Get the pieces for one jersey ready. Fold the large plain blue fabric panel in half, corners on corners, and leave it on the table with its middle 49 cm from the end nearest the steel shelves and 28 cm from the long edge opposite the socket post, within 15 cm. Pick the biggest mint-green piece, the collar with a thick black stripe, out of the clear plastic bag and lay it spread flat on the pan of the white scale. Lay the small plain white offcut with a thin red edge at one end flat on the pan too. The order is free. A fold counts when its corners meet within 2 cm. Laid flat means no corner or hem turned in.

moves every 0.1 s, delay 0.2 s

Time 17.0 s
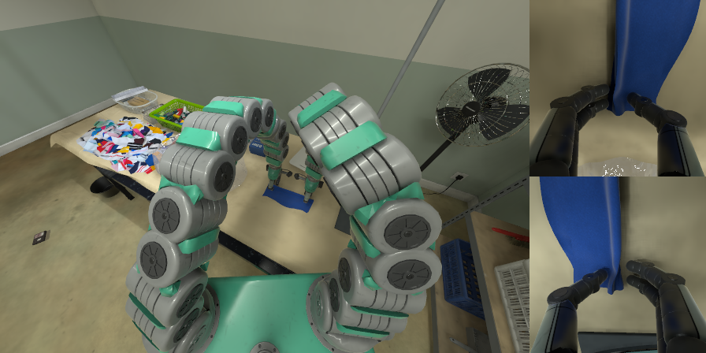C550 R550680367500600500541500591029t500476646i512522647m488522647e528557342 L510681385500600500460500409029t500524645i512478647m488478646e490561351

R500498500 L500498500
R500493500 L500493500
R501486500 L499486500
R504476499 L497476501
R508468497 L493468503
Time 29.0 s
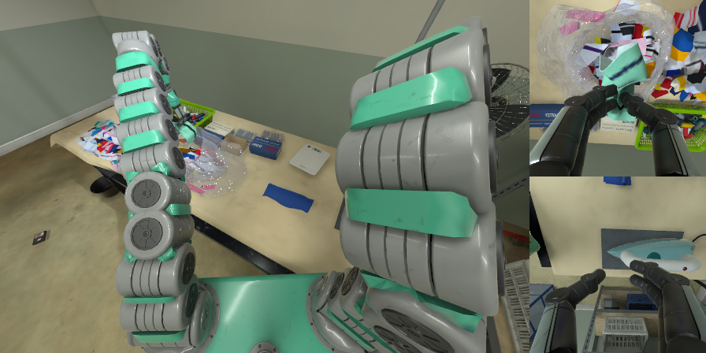C550 R595626336500600500541500591033t500474646i512525647m488525647e549522308 L398617430499600504409498542000t500511646i512494647m488494647e418550368

hold
hold
hold
hold
hold
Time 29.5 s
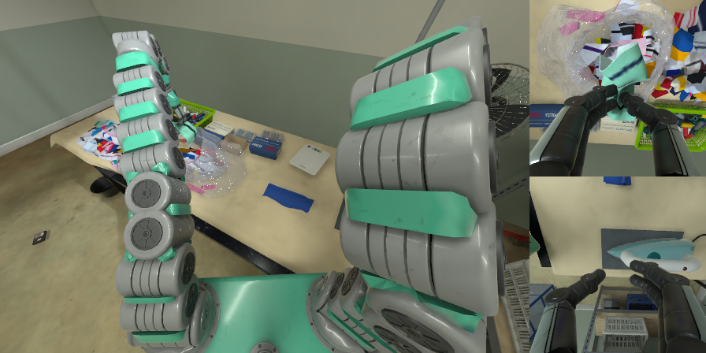C550 R595626336500600500541500591033t500474646i512525647m488525647e549522308 L398617430499600504409498542000t500511646i512494647m488494647e418550368

hold
hold
hold
hold
hold
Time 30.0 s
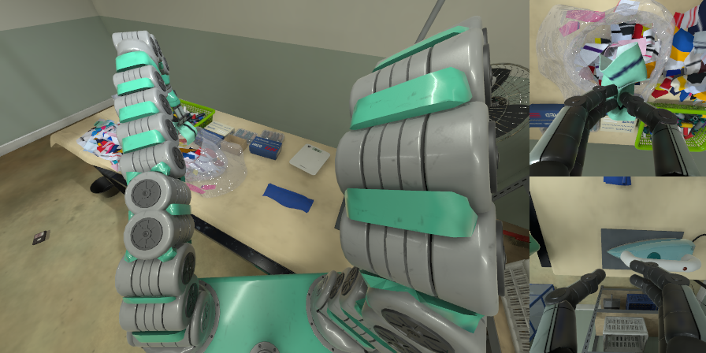C550 R595626336500600500541500591033t500474646i512525647m488525647e549522308 L398617430499600504409498542000t500511646i512494647m488494647e418550368

hold
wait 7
L500502500
L498509502500501500500
L496519505500503500500
L493530508499505500500
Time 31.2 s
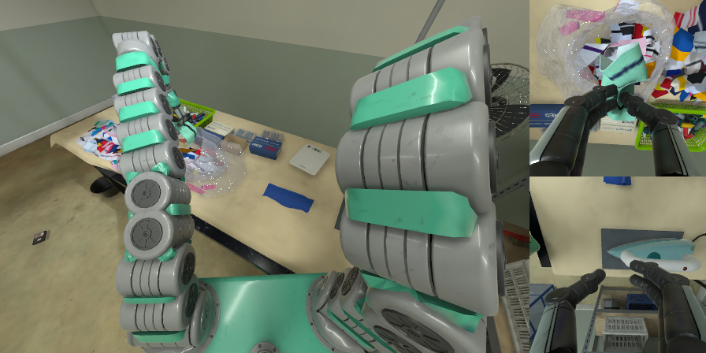C550 R595626336500600500541500591033t500474646i512525647m488525647e549522308 L398618430499600504409498542000t500511646i512494647m488494647e418550368

L492538510499506500500
L493543510499506500500
L496541509500506500500
L500538507500507500500
L504535504499507500500
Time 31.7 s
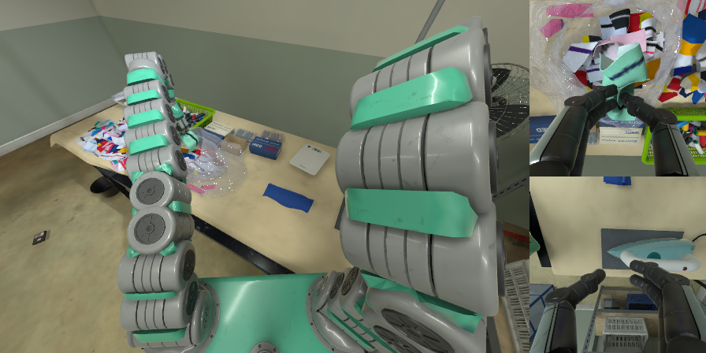C550 R595626336500600500541500591033t500474646i512525647m488525647e549522308 L395635435500600502414499551000t500511646i512494647m488494647e415561373

L507533502499506500500
L509531502500506500500
L509531502500507500500
L509530503499507500500
L507526502
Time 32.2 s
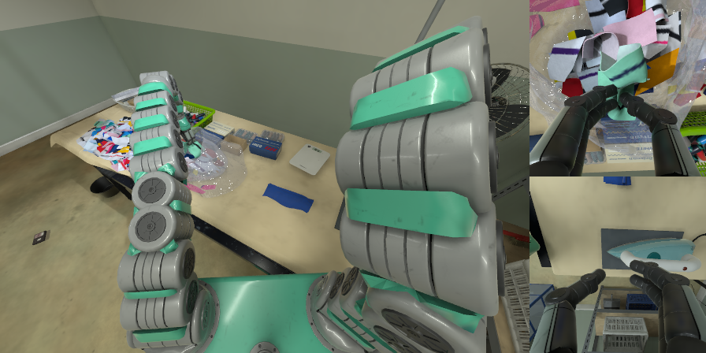C550 R595626336500600500541500591033t500474646i512525647m488525647e549522308 L398653436500600501420500560000t500511646i512494647m488494647e415570377

L505520501
L504517501501500500500
L503516502
L503516503
L503515502
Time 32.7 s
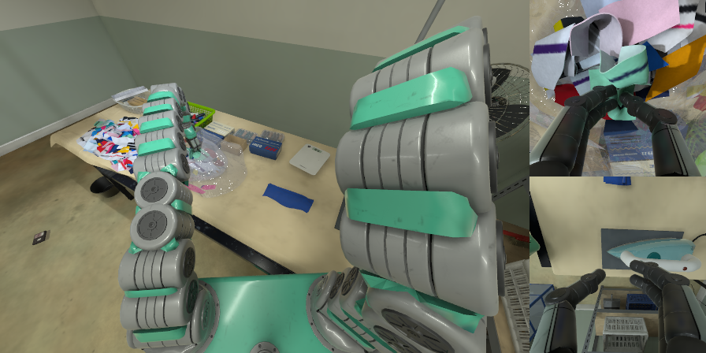C550 R595626336500600500541500591033t500474646i512525647m488525647e549522308 L401665437500600500423500564000t500511646i512494647m488493647e417576379

L502510501
hold
L500501500
hold
Li500498500m500502499
hold
Li500498500
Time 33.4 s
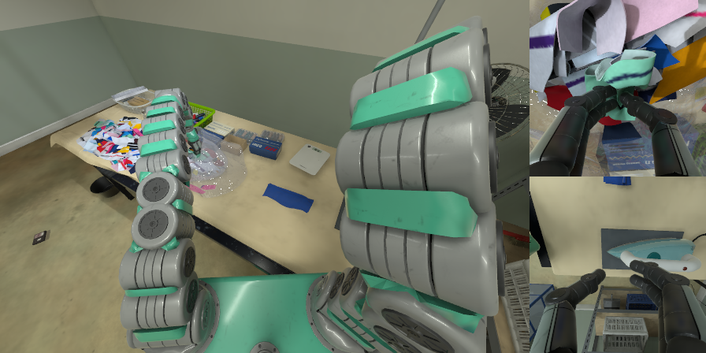C550 R595626336500600500541500591033t500474646i512525647m488525647e549522308 L402670438500600500423500564000t500511646i512494647m488493647e417580380

Li500498500
Li500498500
Li500498500
Li500498500
Li500498499
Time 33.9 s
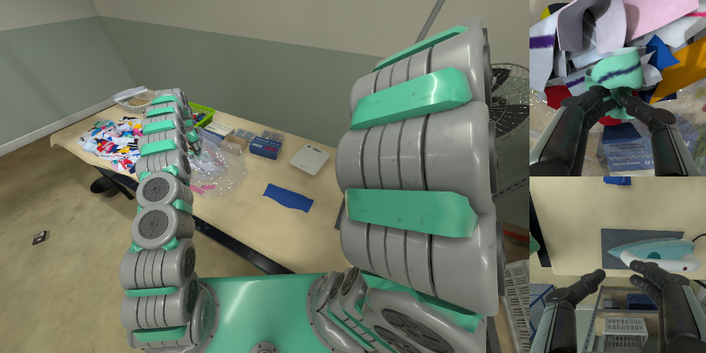C550 R595626336500600500541500591033t500474646i512525647m488525647e549522308 L402670438500600500423500564001t500509645i512489648m488492647e417580380

Li500498499
Li500498499
Li500498499
Li500498499
Li500498499
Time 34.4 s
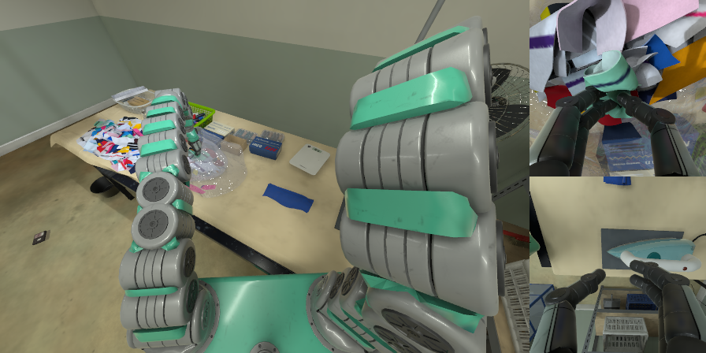C550 R595626336500600500541500591033t500474646i512525647m488525647e549522308 L402670438500600500423500564002t500507644i512485647m488492647e417580380

Li500497500
Li500497500
Li500496500
hold
Li500496500
L500499502i500496501
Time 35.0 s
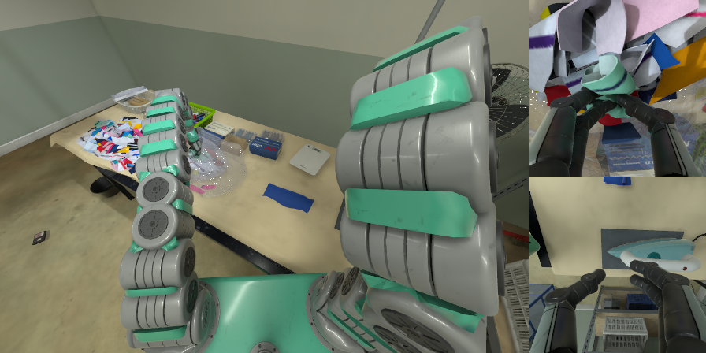C550 R595626336500600500541500591033t500474646i512525647m488525647e549522308 L402670438500600500423500564004t500507644i512480646m488492647e417580380

L499497505
L498495508i500498500
L498494510
L498491508e503510505
L498487506
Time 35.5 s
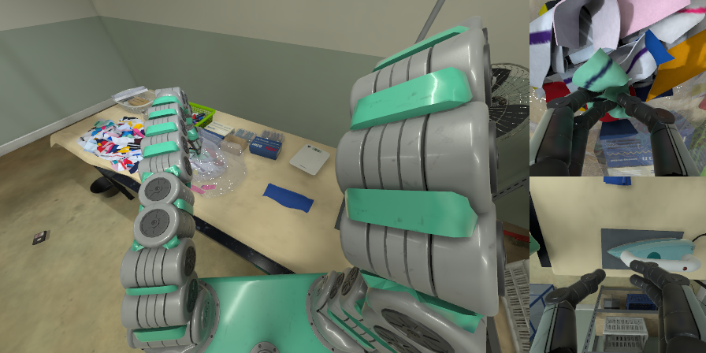C550 R595626336500600500541500591033t500474646i512525647m488525647e549522308 L401668441500600500423500564006t500507644i512476647m488492647e417581381

L498484504
L497483502
L497483501
R500500500 L498484500
L499490501e496496500
